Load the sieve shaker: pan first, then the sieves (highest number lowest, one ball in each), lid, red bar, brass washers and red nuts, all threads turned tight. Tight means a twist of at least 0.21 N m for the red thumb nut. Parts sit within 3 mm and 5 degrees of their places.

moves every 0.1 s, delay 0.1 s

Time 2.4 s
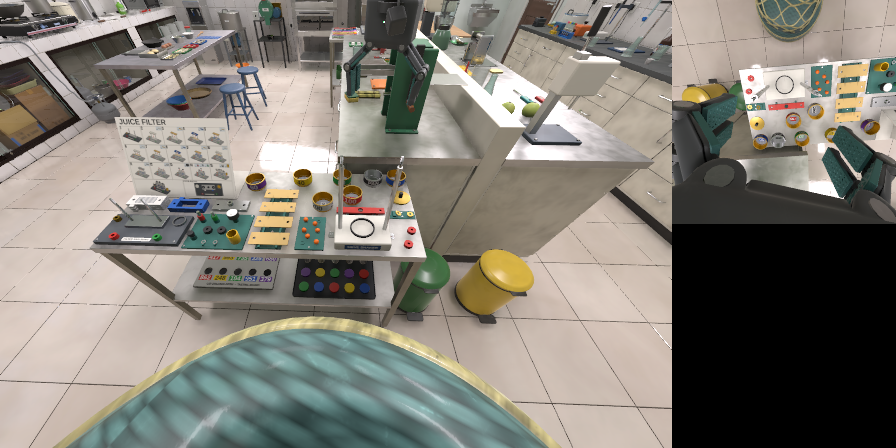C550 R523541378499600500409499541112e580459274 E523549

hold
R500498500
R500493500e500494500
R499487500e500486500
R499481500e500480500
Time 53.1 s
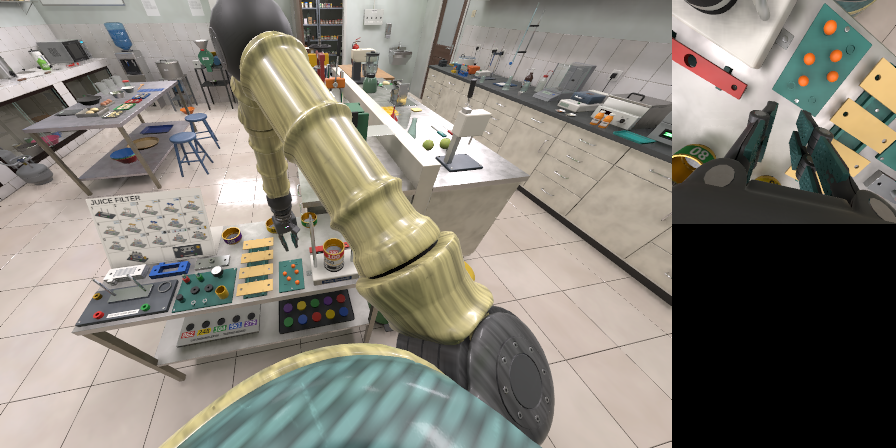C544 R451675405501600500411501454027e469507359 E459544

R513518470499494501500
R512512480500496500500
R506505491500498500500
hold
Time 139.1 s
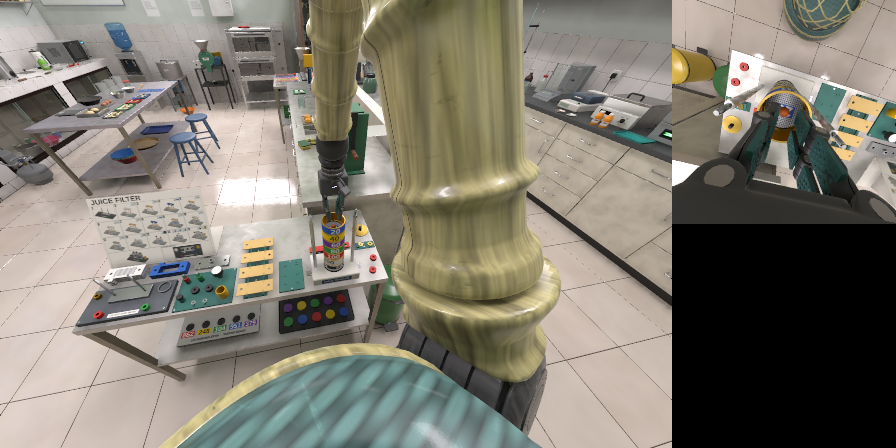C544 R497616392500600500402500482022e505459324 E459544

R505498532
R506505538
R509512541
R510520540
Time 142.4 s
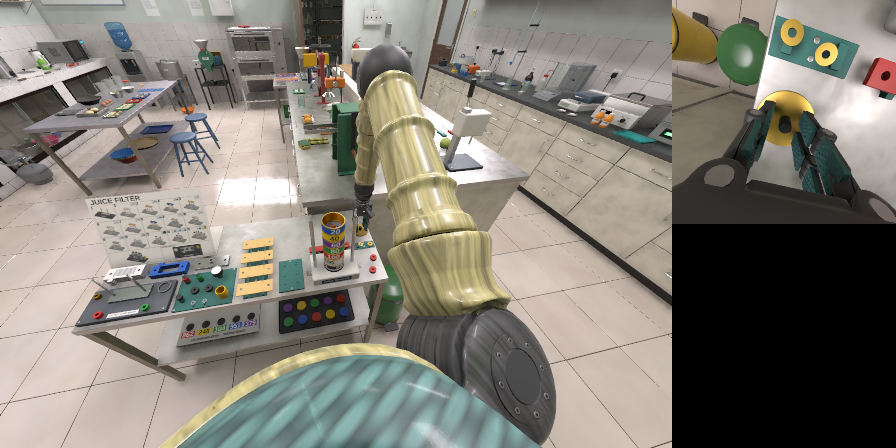C545 R530689448500600500402500483034e525525391 E459544

hold
hold
R499499500500500500466
hold
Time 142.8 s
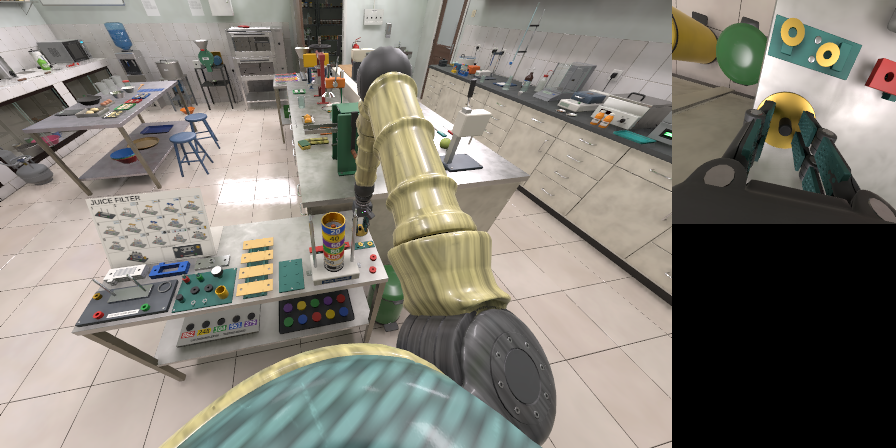C545 R530689448500600500402500483034e525525391 E459544

hold
hold
R500498499
R500494499e497496498
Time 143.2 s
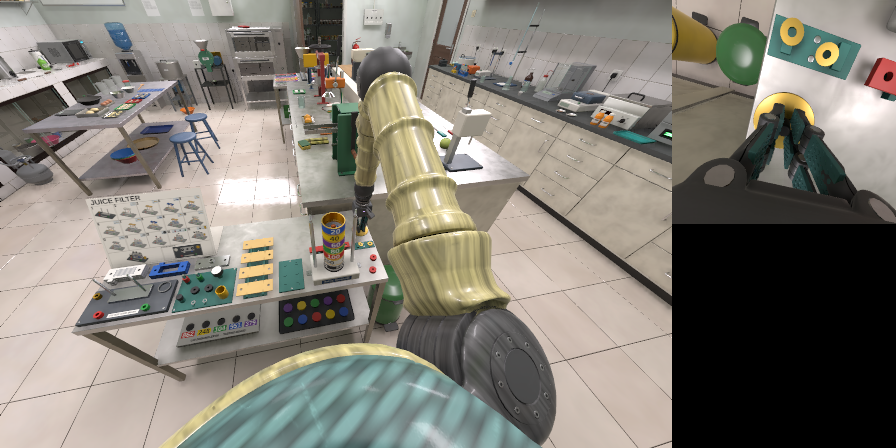C544 R530689448500600500402500483011e525525391 E459544

R500488500
R500481499
R499475498
R496468497
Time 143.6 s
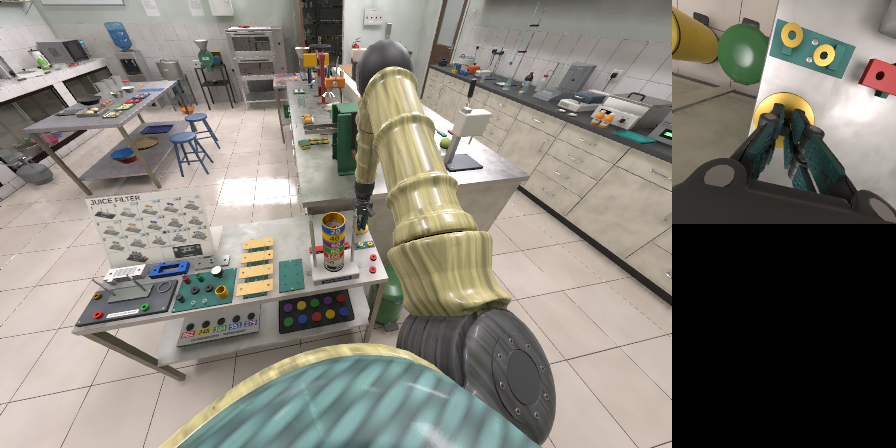C545 R530685448500600500402500483011e525522390 E459544

R492462495
R488457493
R486453490
R484451488
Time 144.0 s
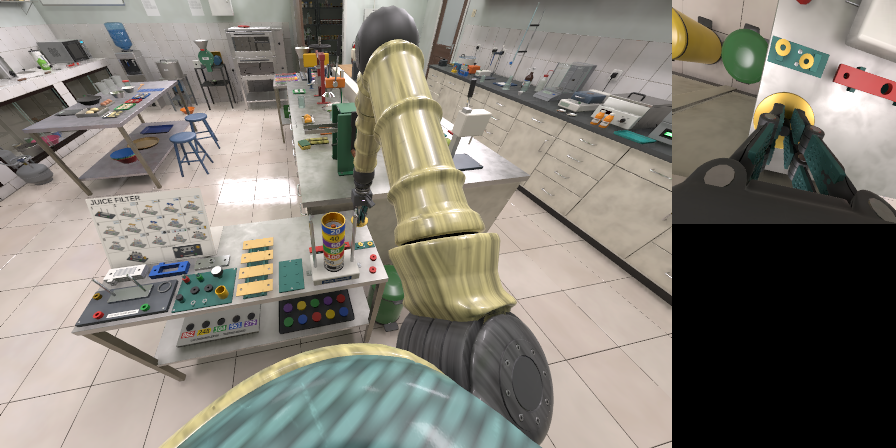C545 R527670446500600500402500483011e523509383 E459544

R483450486
R482450484
R481450482
R480451480
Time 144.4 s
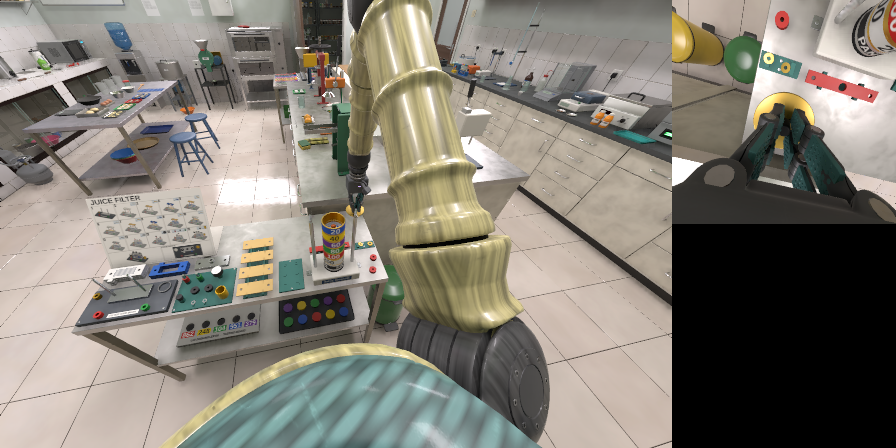C545 R520649440500600501402500482011e518492371 E459544

R480452478e485466463
R480454475e485468461
R481458472e488470461
R482462470e490472461
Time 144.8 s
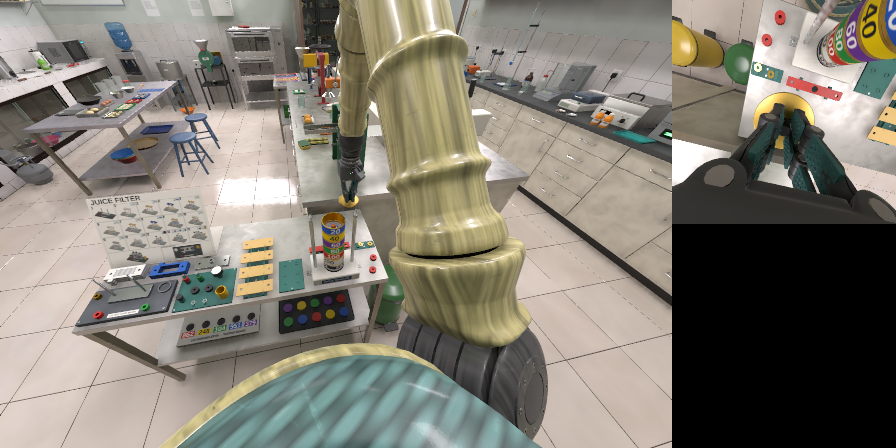C544 R511628431500600501402500482011e512477355 E459544

R482467467e490474461
R482474463
R483481460
R484489459
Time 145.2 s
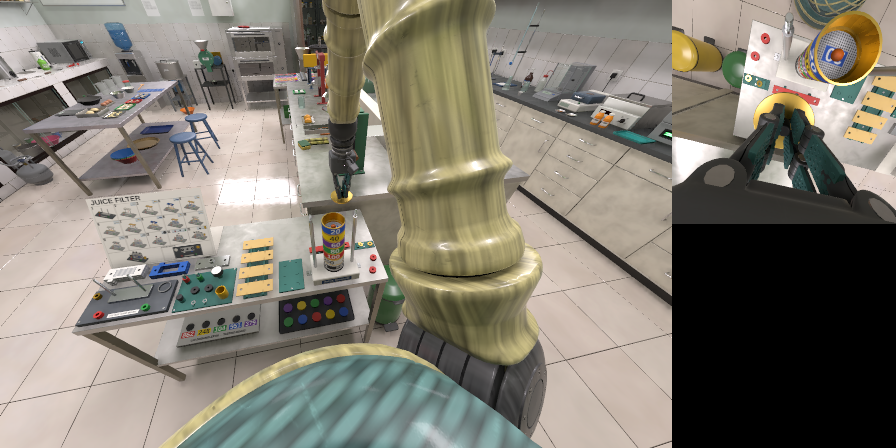C544 R504614417500600501402500483011e507466338 E459544

R486495459
R488500463
R491502470
R495502483
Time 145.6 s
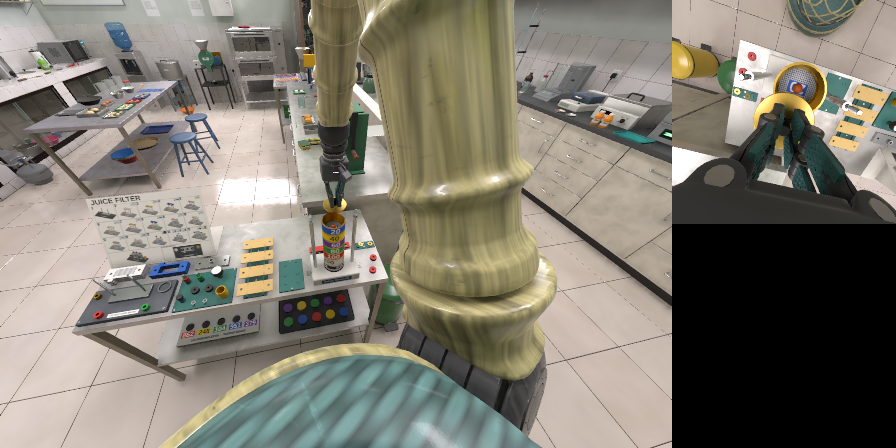C544 R498612400500600501402500483011e504460325 E459544

hold
hold
hold
hold
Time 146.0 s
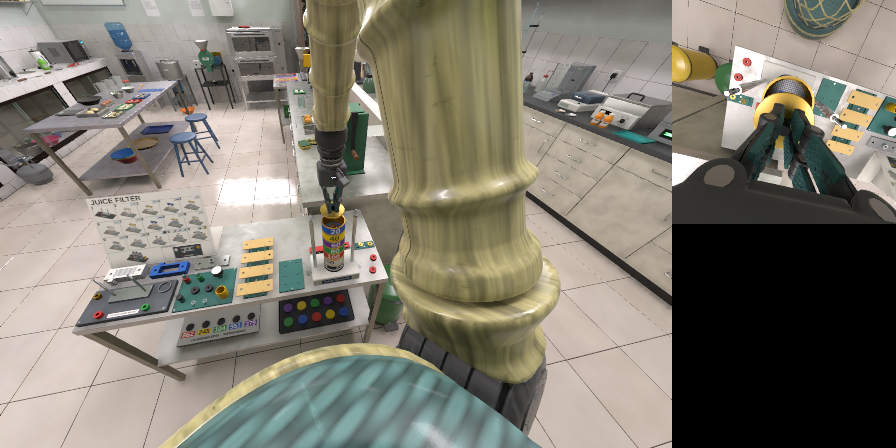C544 R496612396500600500402500482011e504459323 E459544

hold
hold
hold
hold
R500501495
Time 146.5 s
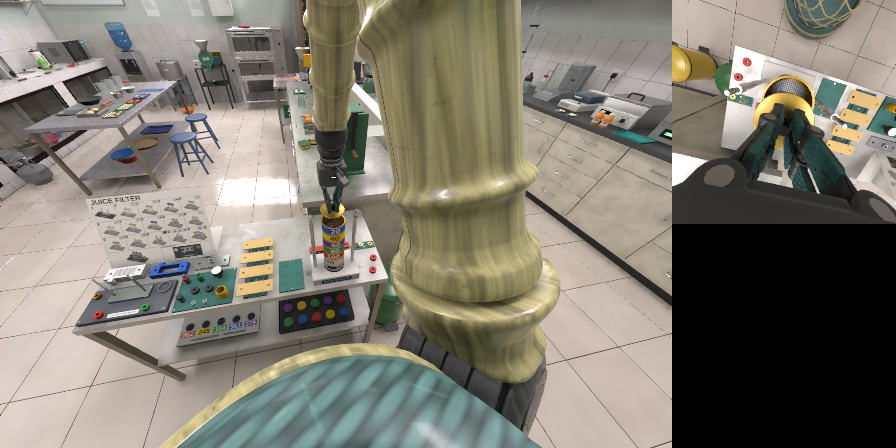C544 R496613396500600500402500482011e504459323 E459544

R501503491
R502504489
R502505490
R501506492
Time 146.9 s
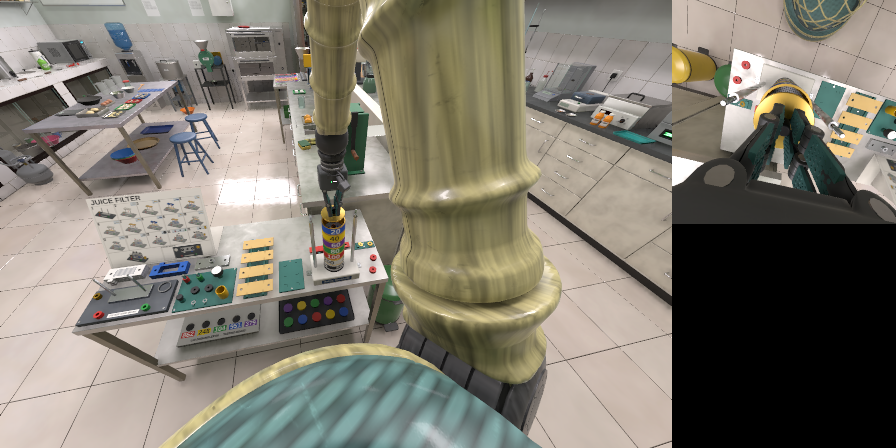C544 R497614393500600500402500482011e504459323 E459544

R500505496
R500504498
R500503499
R500503499
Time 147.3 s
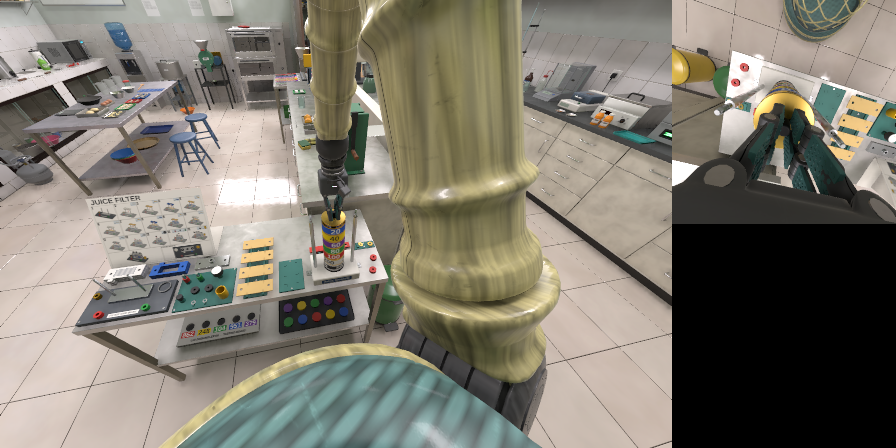C544 R497617391500600500402500482011e504459323 E459544

R500502500
R500502500
R500502500
R500504499
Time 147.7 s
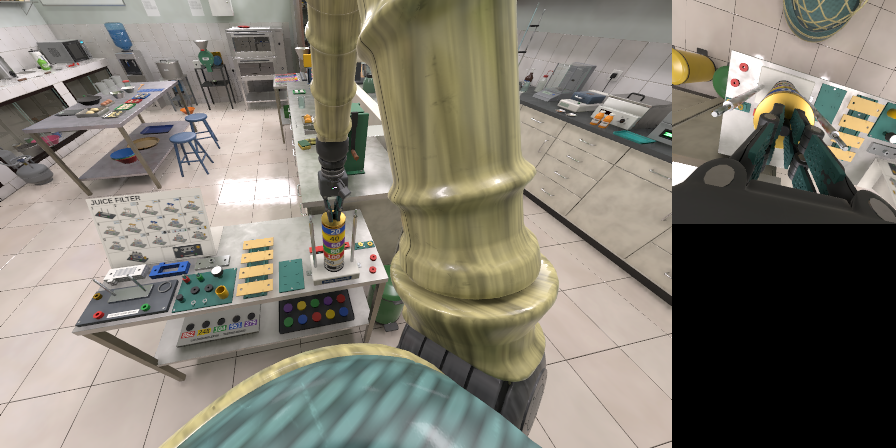C544 R497618391500600500402500482011e504460325 E459544

R500505499
R500503500
hold
hold
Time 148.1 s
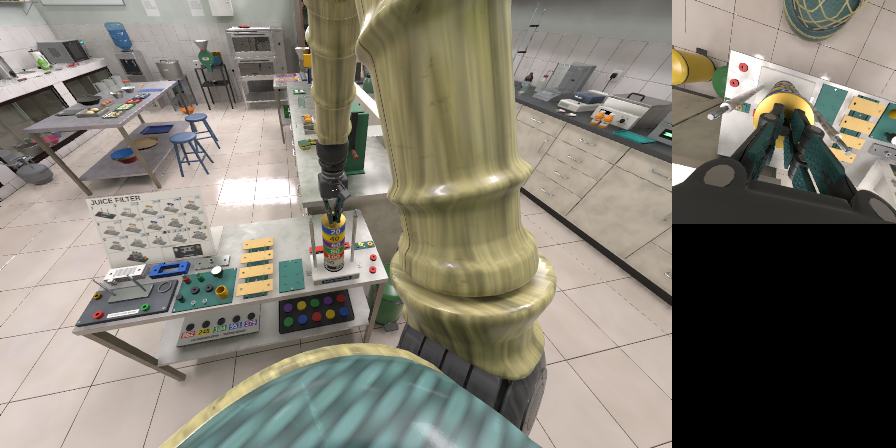C544 R497619391500600500402500482011e504461326 E459544

hold
hold
R500500499500500500512
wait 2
R499500500
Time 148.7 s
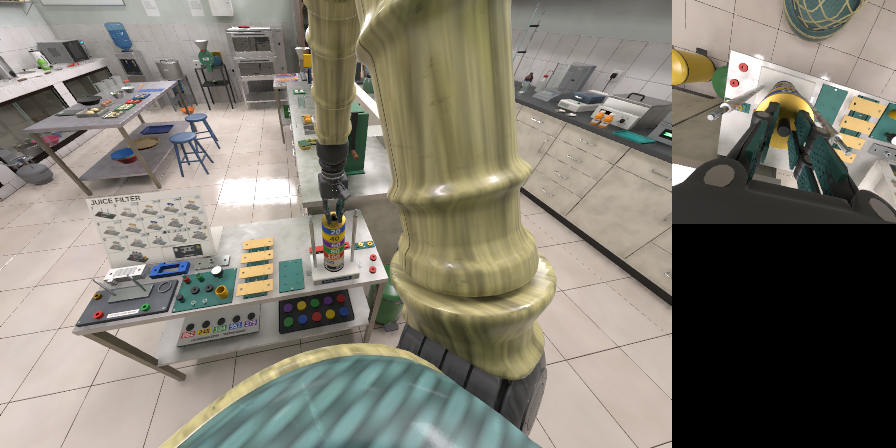C544 R497620391500600500402500482024e504461326 E459544

R499497500
R500491500
R500484500
R500478499
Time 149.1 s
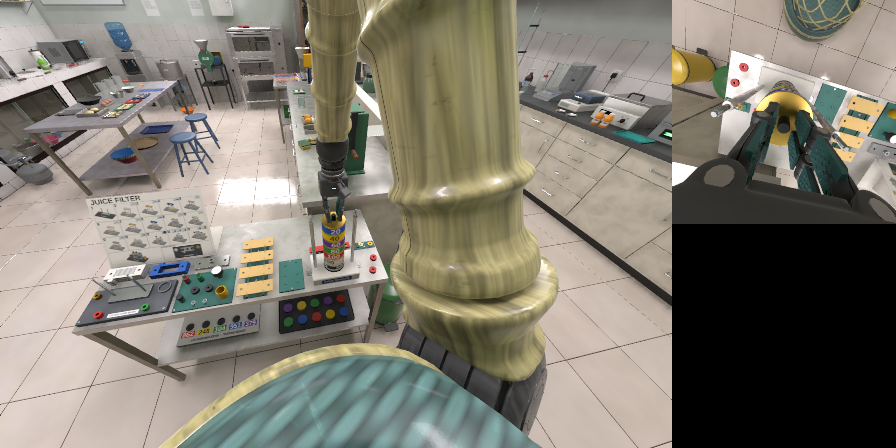C545 R497617391500600500402500482024e504460325 E459544

R499477500500498500500
R497478503500495500500
R494483507500491500500
R492486509500488500500
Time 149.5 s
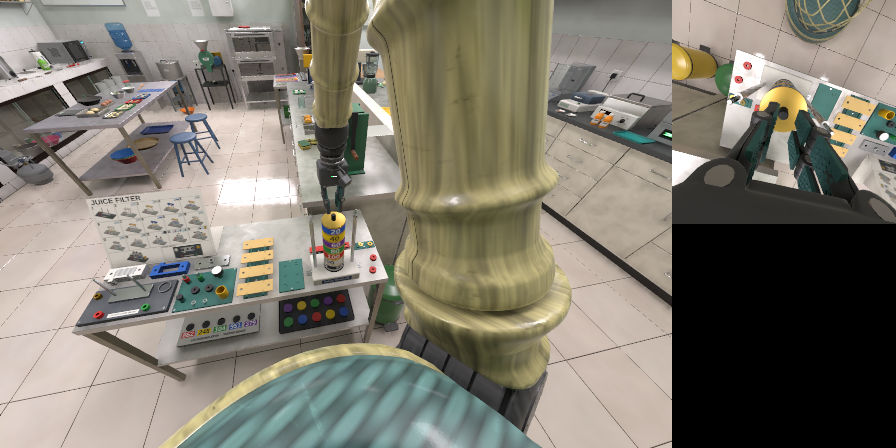C544 R497608392500600500403500477024e506456318 E459544

R491490510500486500500
R491494512500484500500
R490498513500482500500
R490502515500482500500e506505515
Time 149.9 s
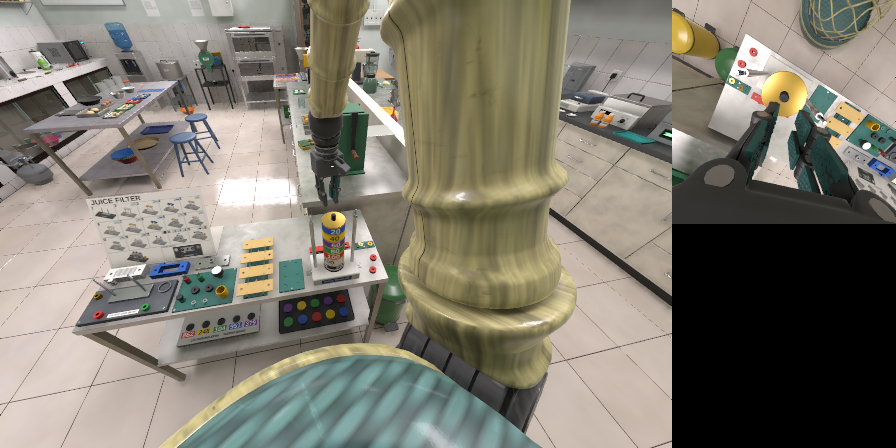C544 R493604397500600500410500457024e509456319 E459544

R490507516500481500500e506508519
R490511516500481500500e507509524
R491516516500481501500e508511528
R493521517500481501500e507514530
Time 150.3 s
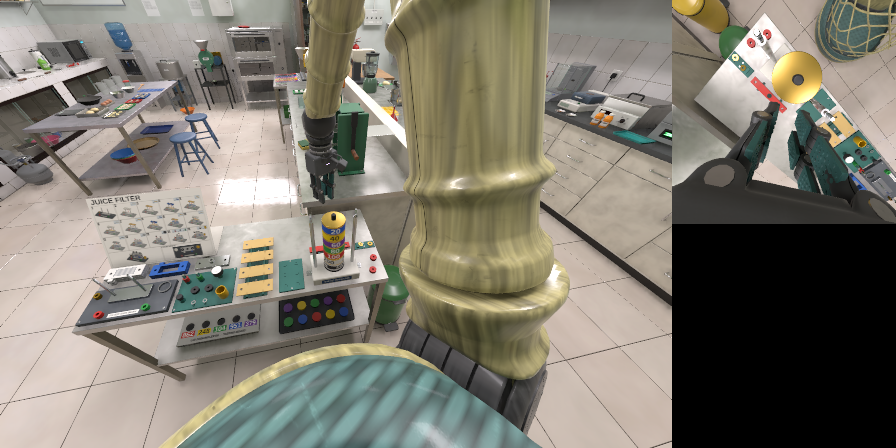C544 R489607404500600500426500433024e512459327 E459544

R494527517500481500500e506518533
R495531517500481500500e505520535
R497536516500481500500
R500540515501481501500
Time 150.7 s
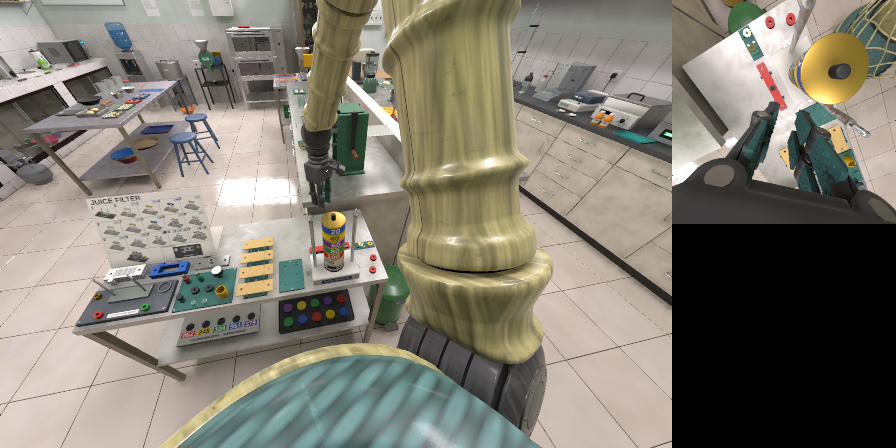C544 R486620411500600499448500415024e515466341 E459544

R503545514501481501500
R505548513501481501500
R507551510500482500500
R508552507500482500500
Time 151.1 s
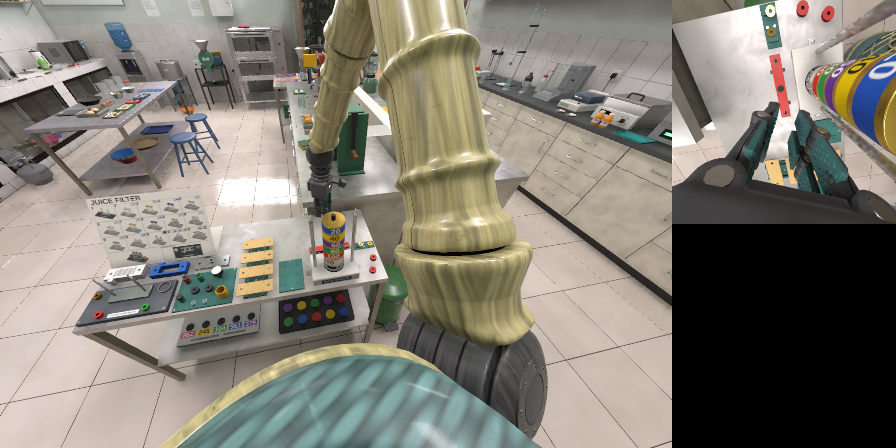C544 R488640417500600500474500403024e517479358 E459544

R509553505501482500500
R512553503501482501500
R512550501500484501522
R512547500500486500500
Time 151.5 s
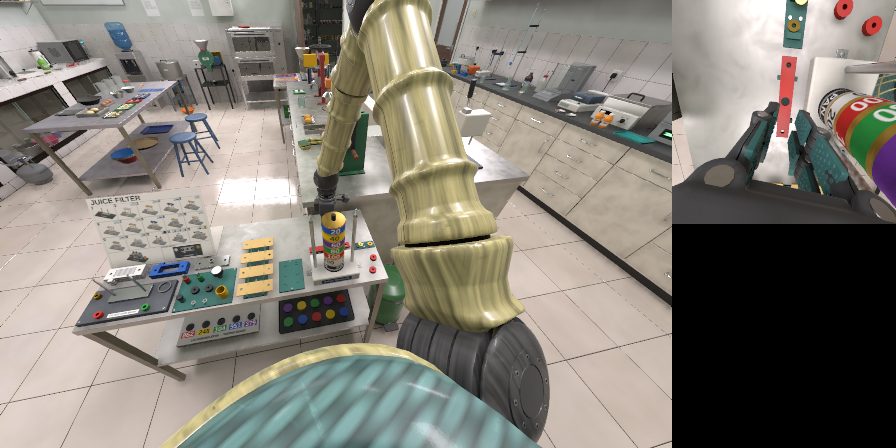C544 R492663419500600500500500400024e519495373 E459544

R511541499501488500500
R509533498501490500500
R506521498501494501500
R503509499
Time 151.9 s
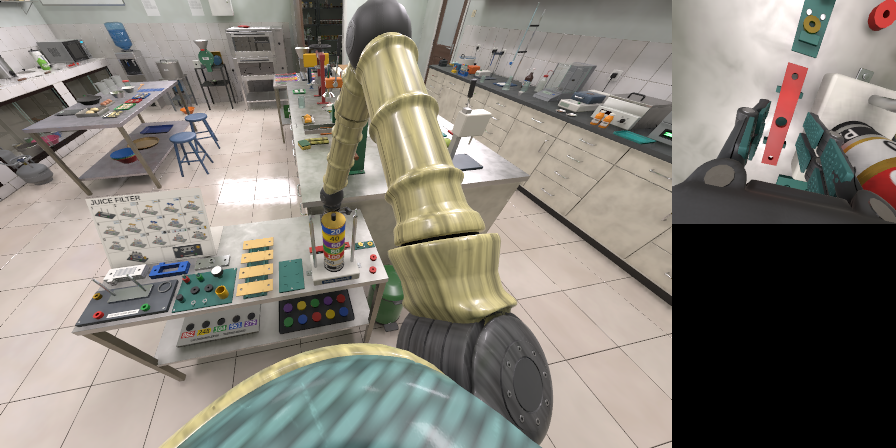C545 R497679419500600500517500401046e519508382 E459544

R501502499500499500500
hold
hold
hold
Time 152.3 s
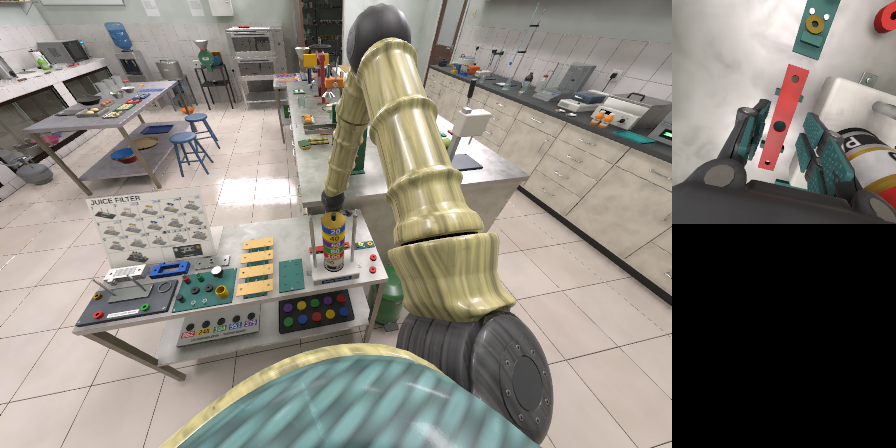C544 R497681419500600500519500402046e520510383 E459544

R500499500
hold
hold
hold
R493502499500501500500
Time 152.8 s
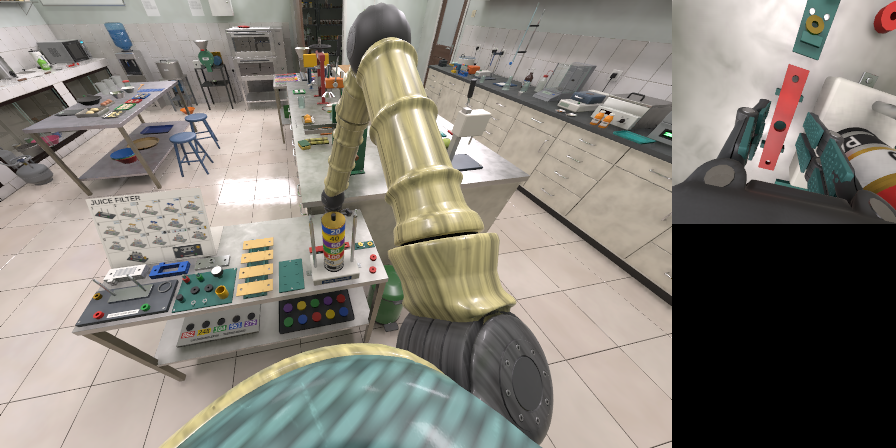C544 R497681419500600500518500402046e520510383 E459544

R487505498
R487508498
R492511498
R497514499
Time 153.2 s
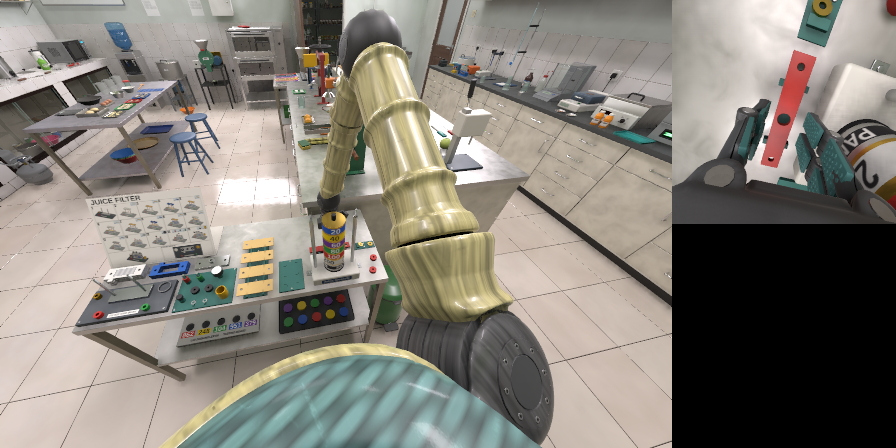C544 R493683419500600500518500402046e516512384 E459544

R499514500
R499511500
R499507499
hold
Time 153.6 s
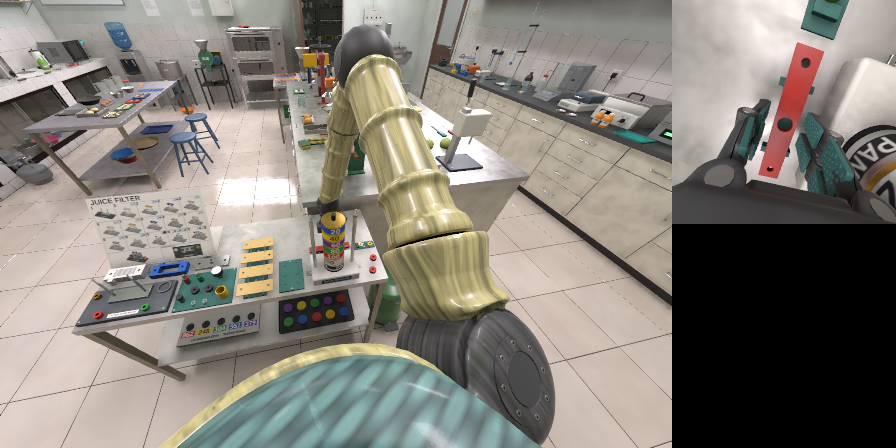C545 R492689419500600500518500402046e514517386 E459544

hold
R500499500500500500460
R500500500500500500460
R500500500500500500460
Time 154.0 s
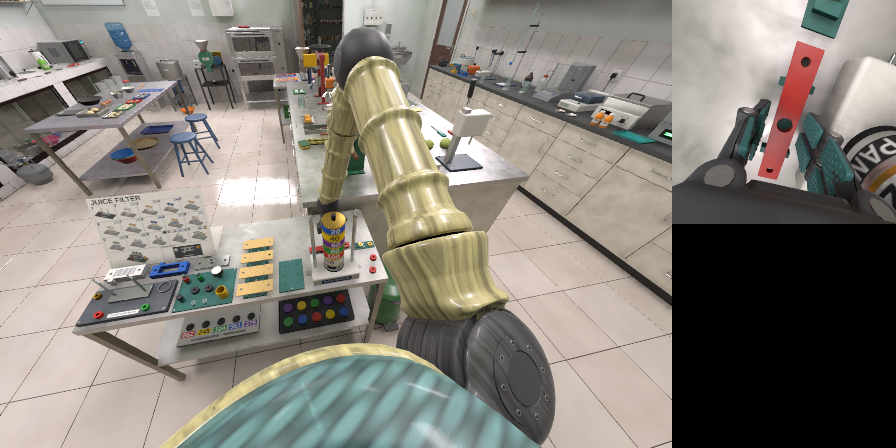C544 R492689419500600500518500402039e513518386 E459544

R500500499500500500470
R500499499
R500495499
R500489500
R500481500
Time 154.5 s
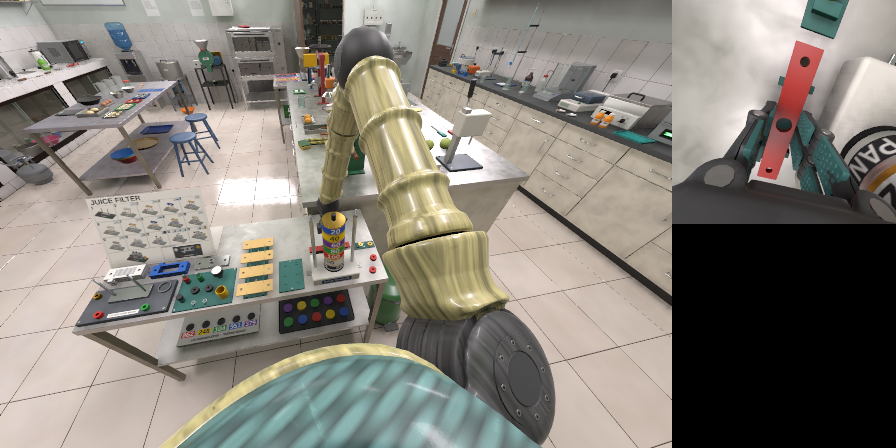C545 R492689418500600500518500402030e514517386 E459544

R499474500
R500467500
R501460502
R502453502
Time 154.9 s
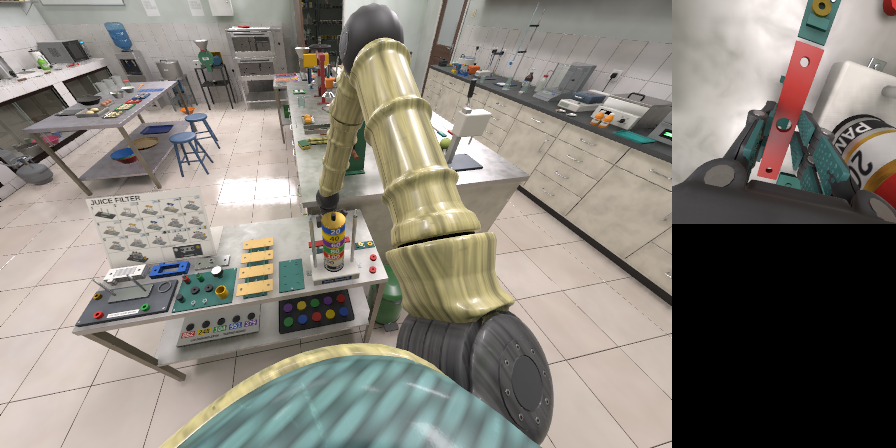C545 R492679419500600500518500402030e517509382 E459544

R502449503
R502447502
R502445501e517463472
R503444498e517463470
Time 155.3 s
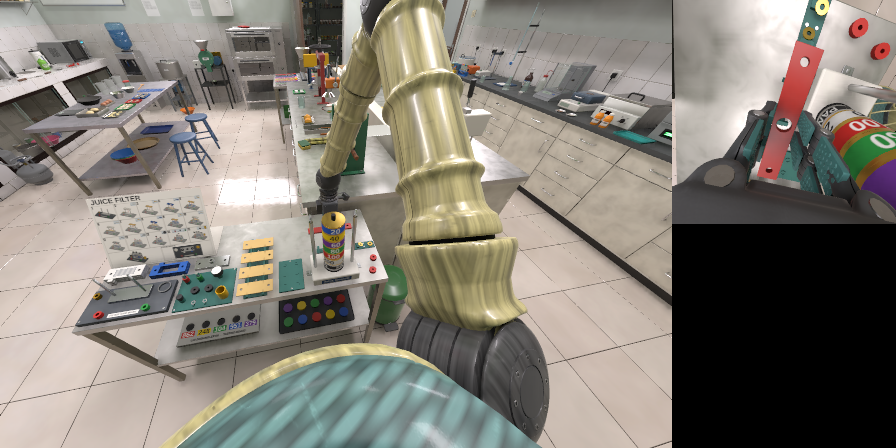C544 R493657420500600500518500402030e525494373 E459544

R504444495
R505446492
R506448489
R507453484
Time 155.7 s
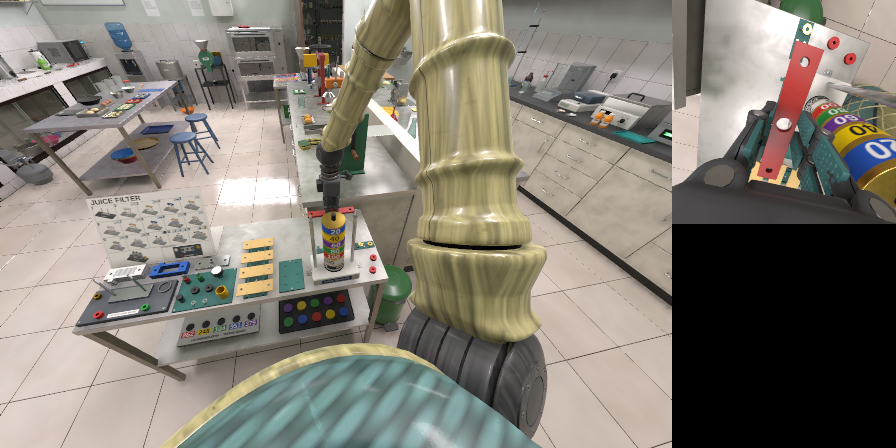C544 R495634418500600500517500402030e534478359 E459544

R507457479
R508465473
R508472469
R507480470
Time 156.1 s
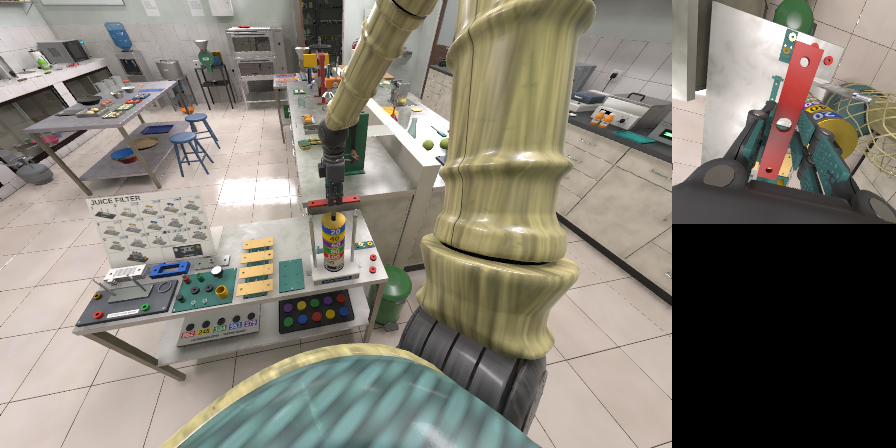C544 R499615409500600500517500402030e542466344 E459544

R506486475
R503494485
R501499495
hold
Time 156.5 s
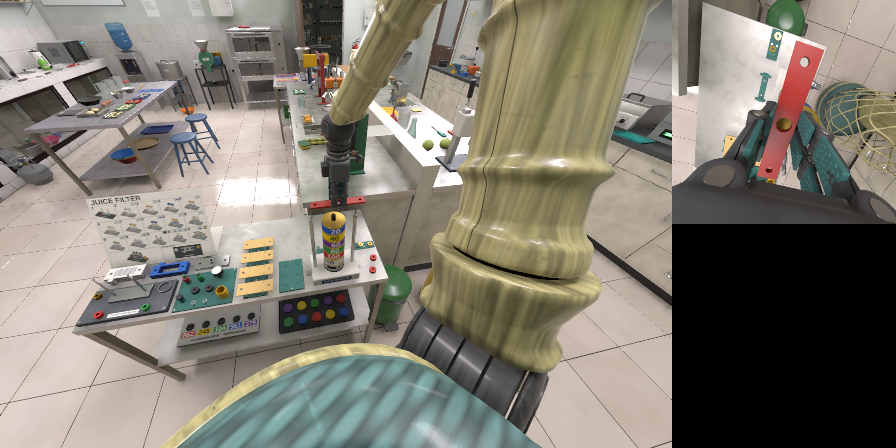C544 R501609399500600500518500402030e545460335 E459544

hold
hold
hold
hold
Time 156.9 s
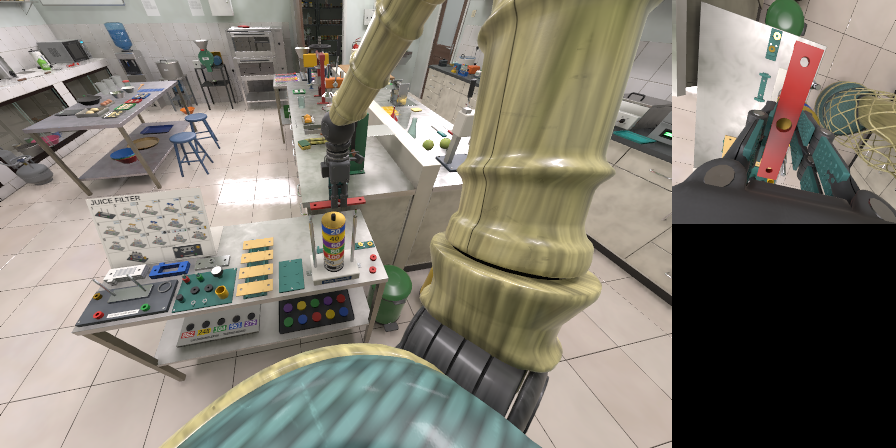C544 R501609399500600500518500402030e545460334 E459544

hold
hold
R500499499
R499499497
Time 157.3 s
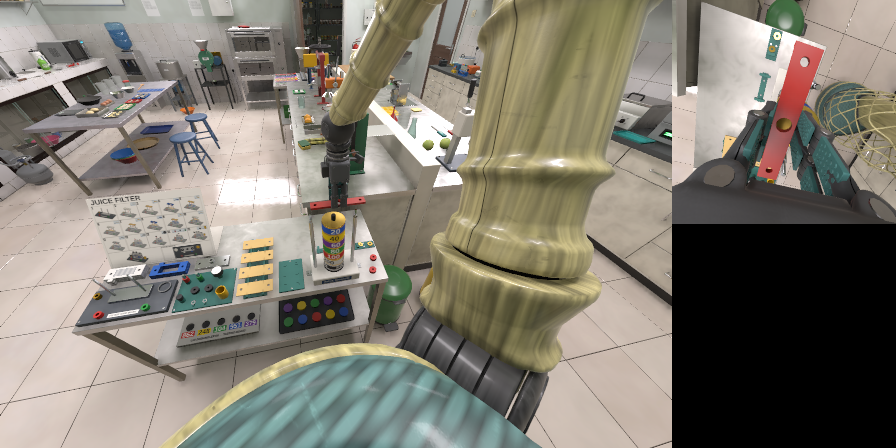C544 R501609399500600500518500402030e545460334 E459544

R498499495
R497499494
R497500494
R497500494
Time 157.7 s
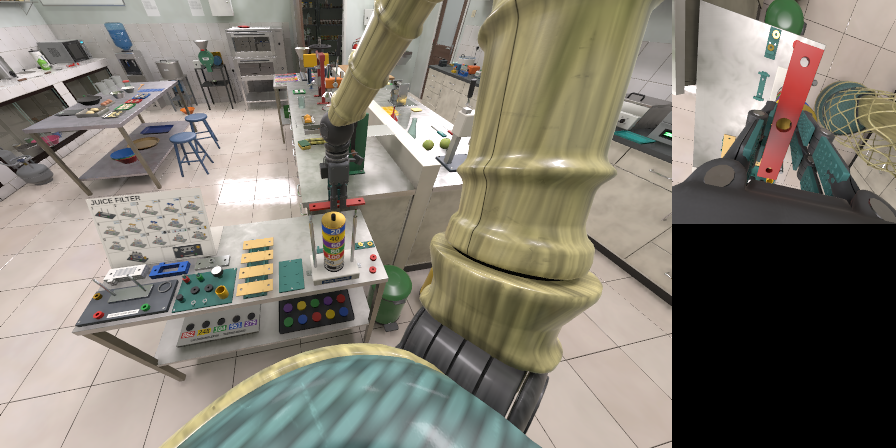C544 R500609397500600500517500402030e544460334 E459544

R497500495
R497500495
R497500494
R497500494
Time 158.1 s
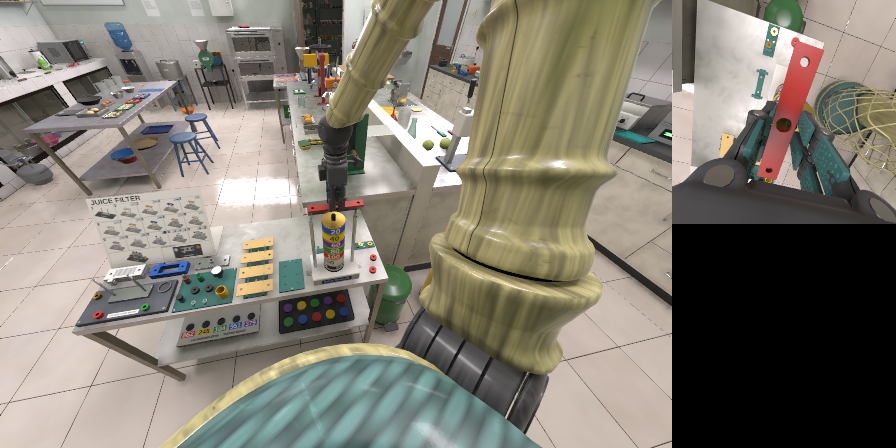C544 R499610395500600500517500402030e543459333 E459544

R497500494
R497500495
R497501495
R498501494
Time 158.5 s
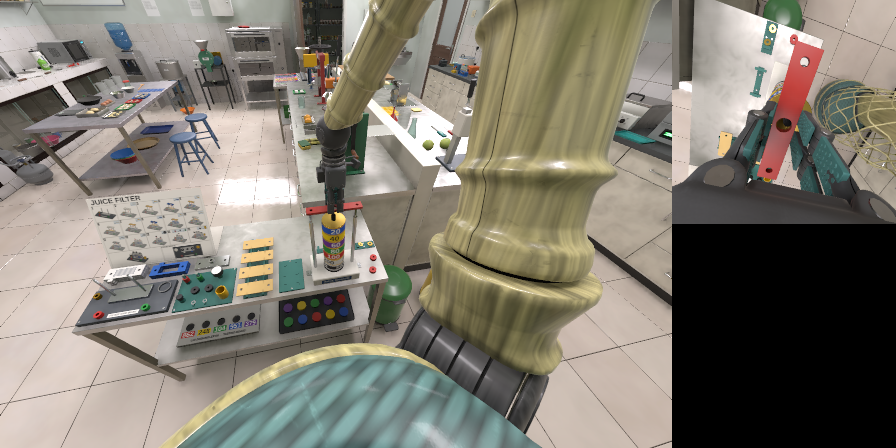C544 R498610393500600500518500402030e542459332 E459544

R498501494
R498502496
R499504498
R499505500
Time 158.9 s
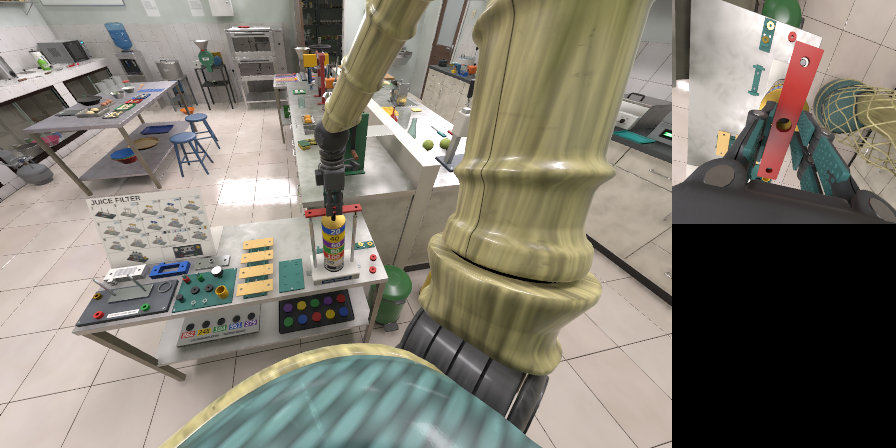C544 R497611391500600500518500402030e541458332 E459544

R500505500
R500505499
R500505499
R499505500
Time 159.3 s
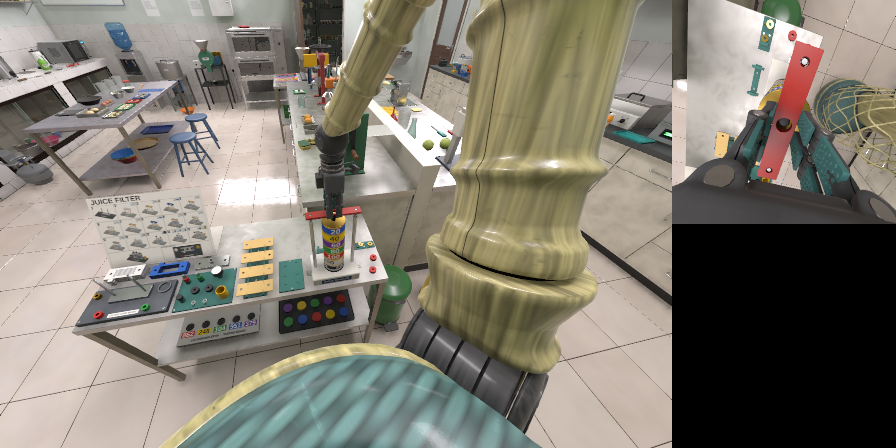C544 R497614391500600500517500402030e540459333 E459544

R500505500
R500505500
R500505499
R500505499
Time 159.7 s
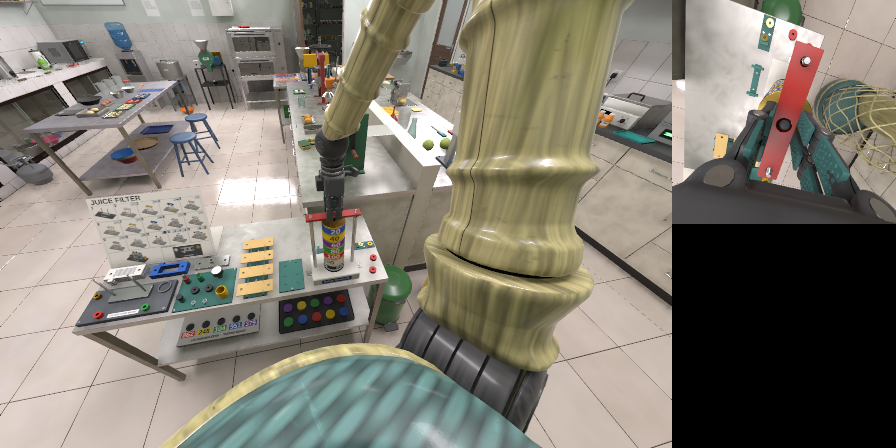C544 R497616391500600500517500402030e539460335 E459544

R500505499
R500505500
R500505500
R499504499
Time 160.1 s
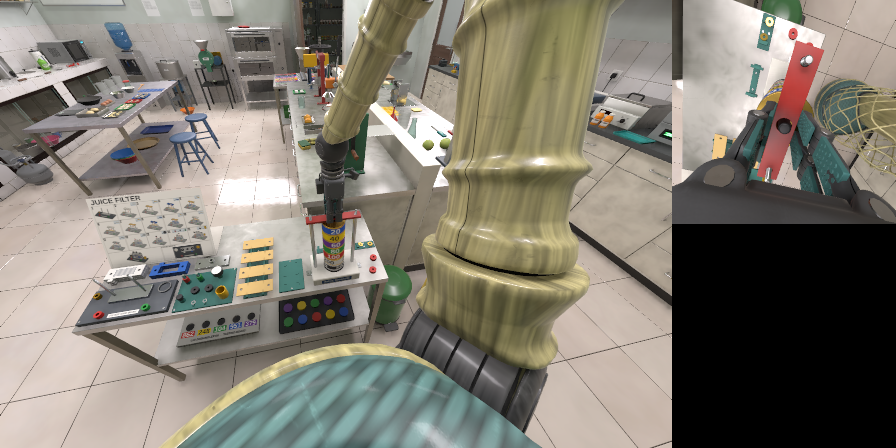C544 R497619391500600500518500402030e538461337 E459544

R499502499
R500499500
R500499500
hold
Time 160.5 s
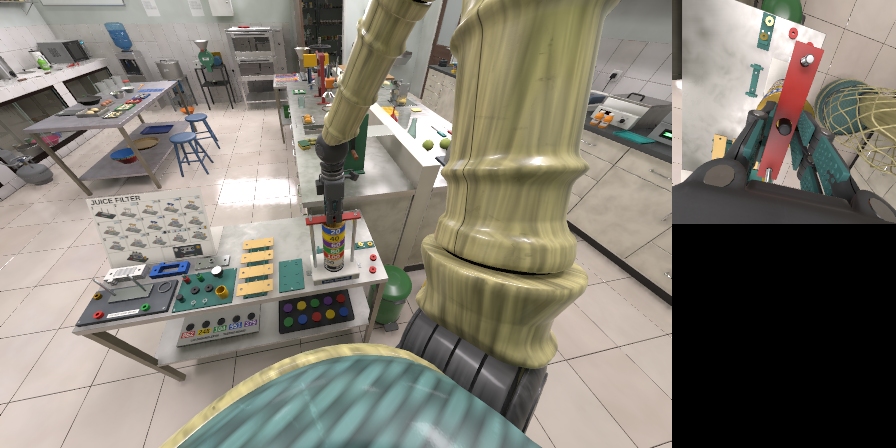C544 R497619391500600500518500402030e537462338 E459544

hold
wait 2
R500500499500500500514
hold
hold
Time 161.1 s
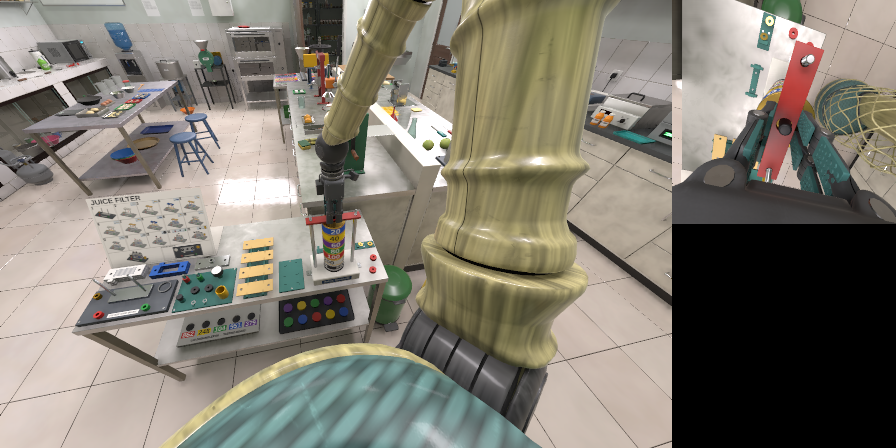C544 R497619391500600500518500402032e537462337 E459544

hold
R500498500
R500493500
R500487500
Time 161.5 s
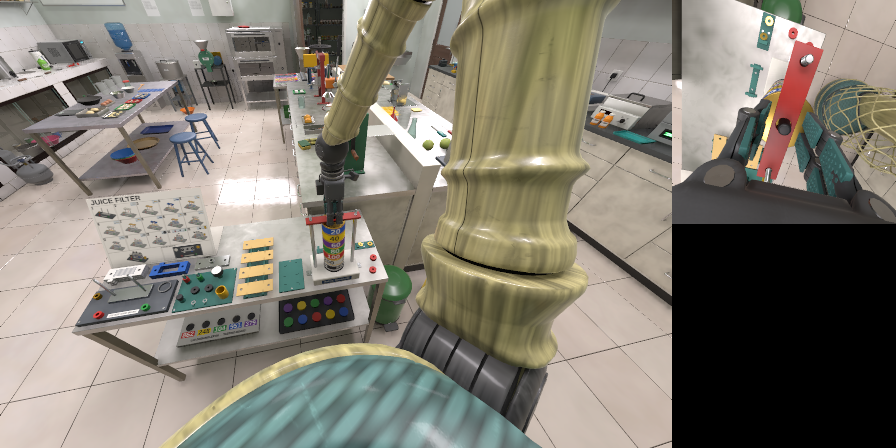C544 R497619391500600500518500402044e537462337 E459544

R499481499
R500477500500501500500
R503477505500504500500
R508481510500508500500
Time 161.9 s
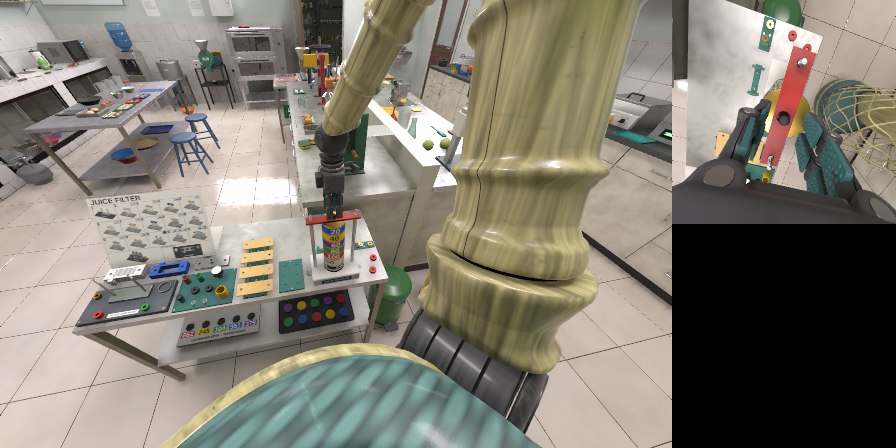C544 R497611391500600500517500401044e541459332 E459544

R511485515500512500500
R513489518500514499500
R515493521500516499500
R517498522500518500500
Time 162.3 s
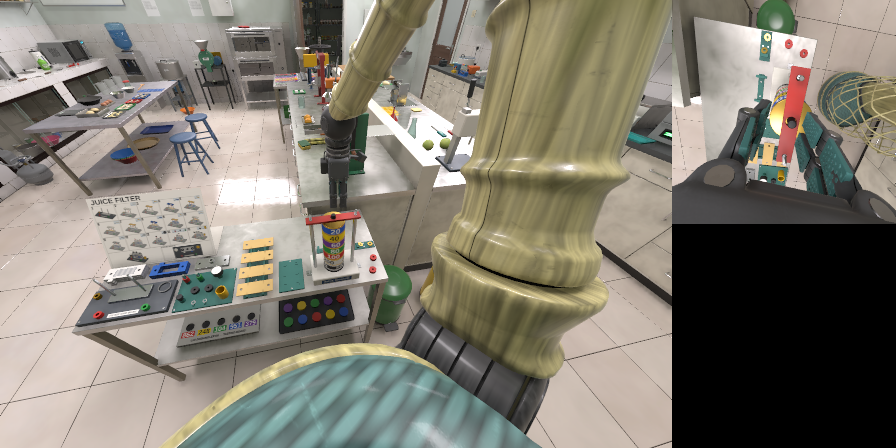C544 R502605397500600500501500400044e543457329 E459544

R519503523501519500500
R520508523501519500500
R520514522500519499500
R520520520500519499500
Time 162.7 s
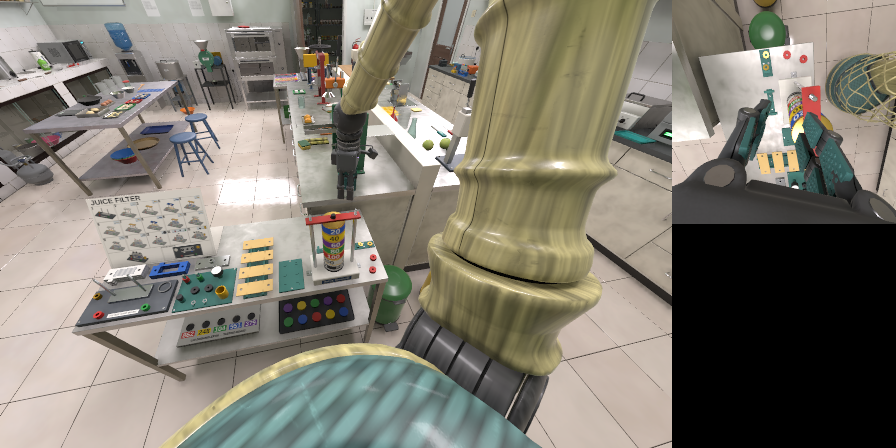C544 R510606407499600500474500403044e541459332 E459544

R520526518500519500500
R520531515501519500500
R520537514501519500500
R519541512500519499500
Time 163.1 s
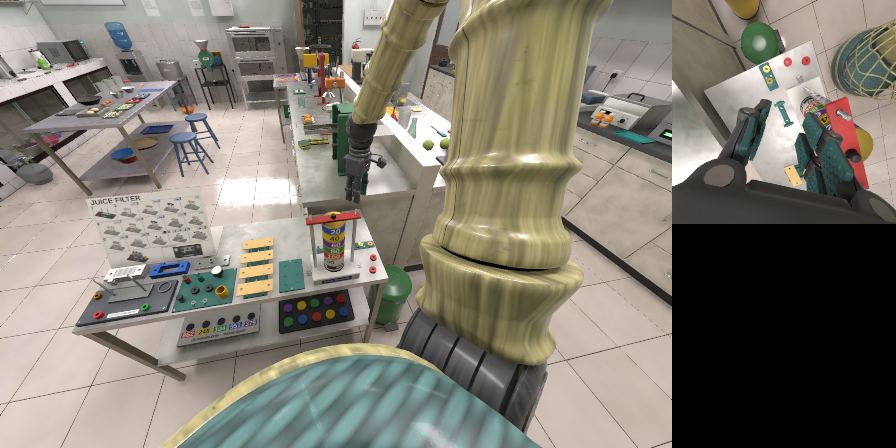C544 R519616415500600500447499415044e538465342 E459544

R518545510500519499500
R517548509501519500500
R517550508501519500500
R516551506501518500500
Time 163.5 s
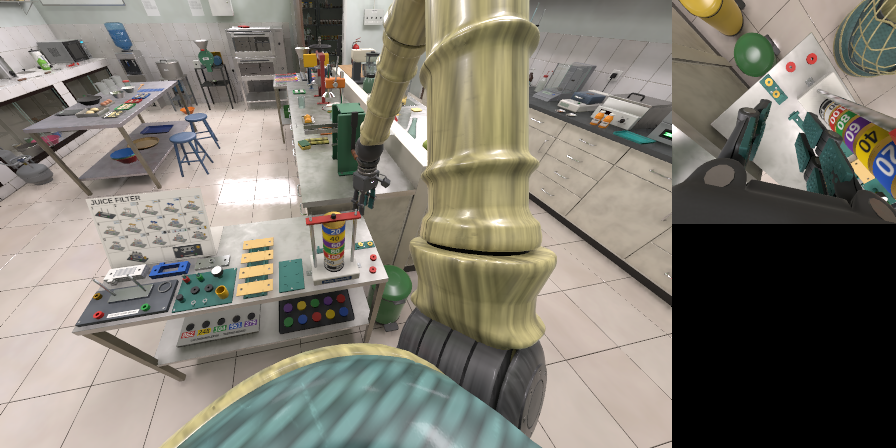C544 R527636420500600500425500433044e535476357 E459544

R514552505501518500500
R513552505500518500500
R513551504500517499500
R512549503501516499492
